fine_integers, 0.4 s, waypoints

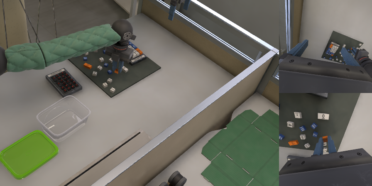R 728 -13 62, 0 0 -100, 97 25 0, 16. L 821 259 285, 0 0 -100, 0 -100 0, 110. Camera 1389 -927 1088, -35 60 -72, 78 61 13
72821,-1265,6217,19152,24848,-23,1555,82058,25931,28535,31412,5,-35,11000

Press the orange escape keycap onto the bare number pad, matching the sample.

69781,-7919,6813,27115,15803,-22,1095,82030,25889,28577,31427,11,-18,11000
